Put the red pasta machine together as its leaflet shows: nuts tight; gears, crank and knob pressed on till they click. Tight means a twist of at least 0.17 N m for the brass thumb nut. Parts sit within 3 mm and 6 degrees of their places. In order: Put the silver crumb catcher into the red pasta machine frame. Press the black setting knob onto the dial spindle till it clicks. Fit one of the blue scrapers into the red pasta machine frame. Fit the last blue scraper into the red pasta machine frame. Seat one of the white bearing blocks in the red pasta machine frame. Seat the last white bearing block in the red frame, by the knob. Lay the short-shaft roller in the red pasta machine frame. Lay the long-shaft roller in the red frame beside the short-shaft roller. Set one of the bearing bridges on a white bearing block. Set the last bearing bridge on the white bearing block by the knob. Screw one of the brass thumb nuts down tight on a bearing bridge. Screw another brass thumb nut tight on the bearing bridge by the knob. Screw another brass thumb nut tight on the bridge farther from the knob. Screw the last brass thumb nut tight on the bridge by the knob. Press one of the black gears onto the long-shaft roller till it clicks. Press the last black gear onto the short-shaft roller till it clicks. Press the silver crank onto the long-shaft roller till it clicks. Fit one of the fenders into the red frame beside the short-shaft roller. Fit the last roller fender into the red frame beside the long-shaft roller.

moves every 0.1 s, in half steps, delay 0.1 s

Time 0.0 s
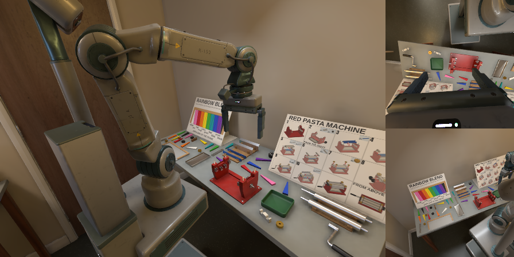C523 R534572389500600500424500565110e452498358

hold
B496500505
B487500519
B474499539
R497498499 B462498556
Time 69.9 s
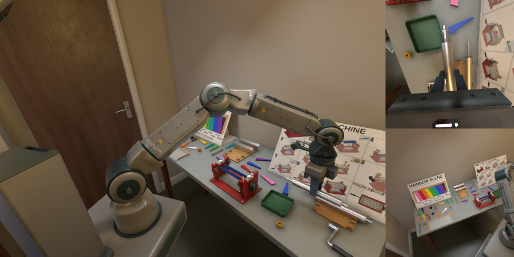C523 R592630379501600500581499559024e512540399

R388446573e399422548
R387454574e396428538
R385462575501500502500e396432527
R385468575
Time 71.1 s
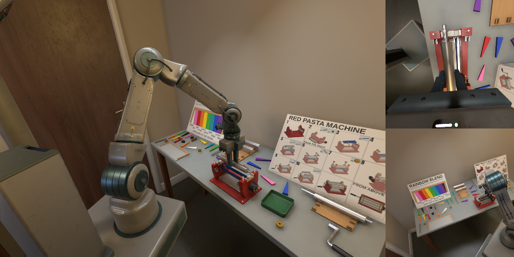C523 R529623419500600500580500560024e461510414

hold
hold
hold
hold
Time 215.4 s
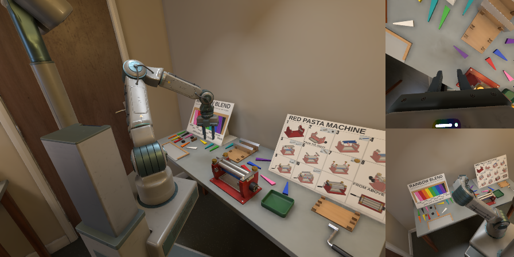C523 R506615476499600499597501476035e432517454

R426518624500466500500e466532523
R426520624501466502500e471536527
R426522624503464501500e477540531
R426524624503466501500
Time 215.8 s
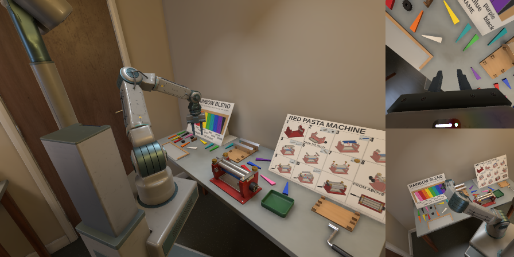C523 R491618502500600499600500501035e424524459

R426528624502466499500
R429532625502466499500
R430534622500466500500
R431538621501466502500
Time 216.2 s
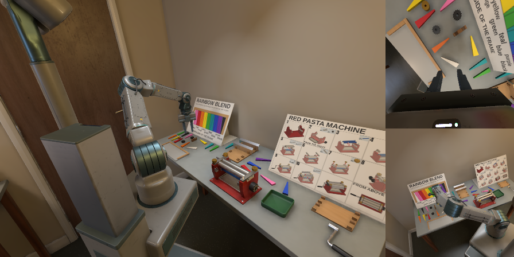C523 R475624527500600499597500525035e421534466

R431542621503466501500e508580549
R432550619503468501500
R435558611502470499500
R448562591503476501500
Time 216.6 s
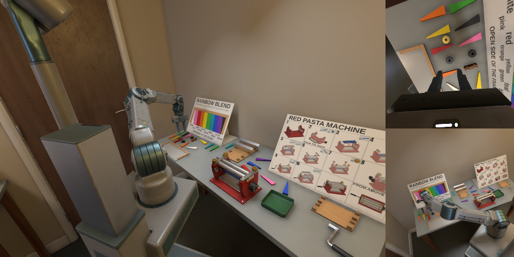C523 R460632551500600499588500547035e423550476

R465560565503482501500
R484540536
R496520515
hold
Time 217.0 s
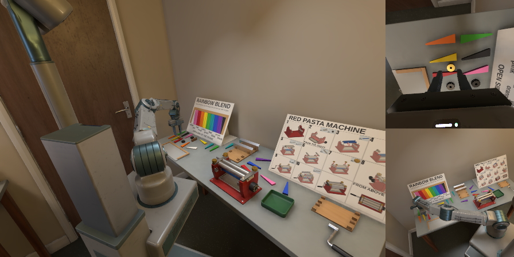C523 R451644565500600499581500558035e428566483

hold
R503500501
R503500501500498500500
hold
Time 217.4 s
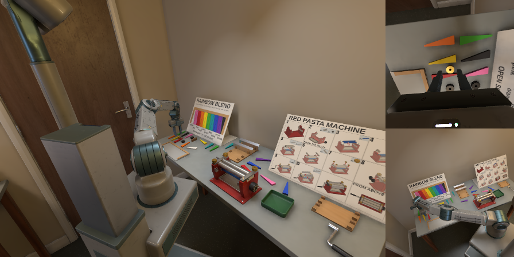C523 R451644566500600500581500558035e428566483

hold
R502508499
R502516499
R502530499
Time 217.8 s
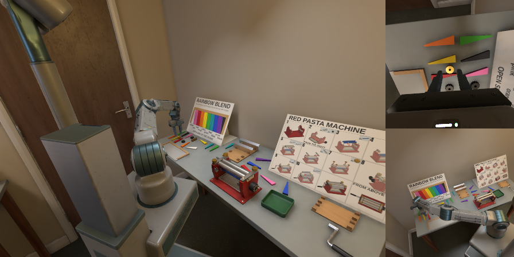C523 R451645566500600500581500559035e429567483

R502536499
R502532499
R502520499
R500510500
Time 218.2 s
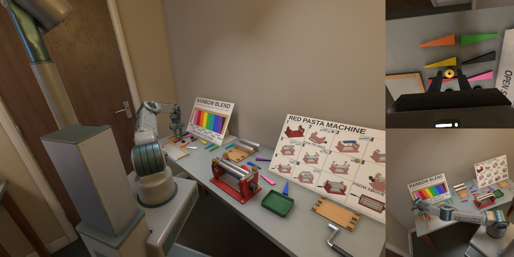C523 R452651566500600500581500559035e429570484

hold
hold
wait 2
R500500500500500500464
hold
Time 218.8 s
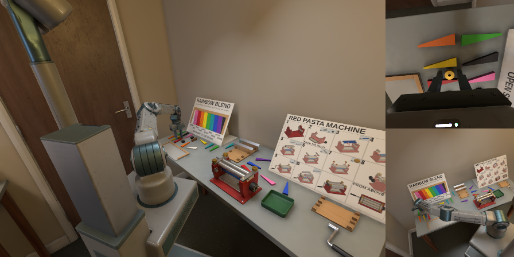C523 R452653566500600500581500559035e429570484

hold
hold
R502490499
R502476499
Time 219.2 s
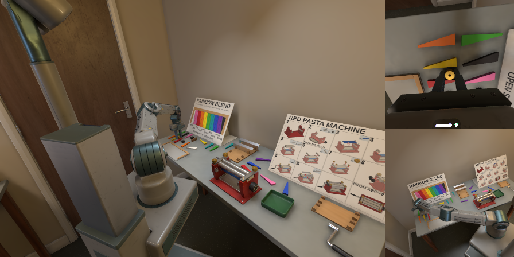C523 R452653566500600500581500559022e429570484

R502464495500498500500
R507464486500492500500
R517460465500480500500e478450482
R532450436500462500500e472422469
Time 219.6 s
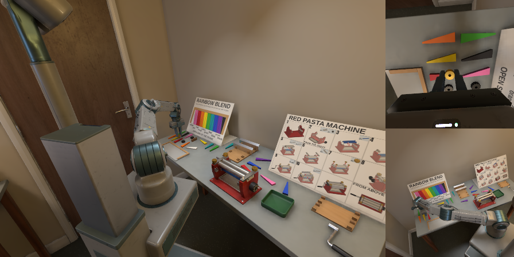C523 R453646564500600500578500562022e428566483

R534450426500456500500
R530462437498462501500
R521482459497476499500
hold
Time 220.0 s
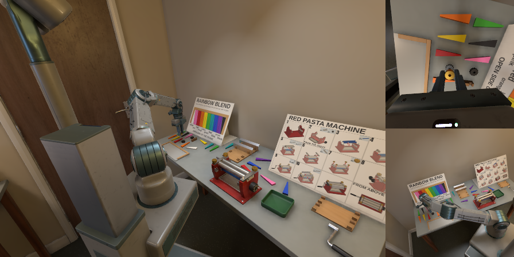C523 R459638551500600500559500581022e424551477

R502498495
hold
hold
hold
hold
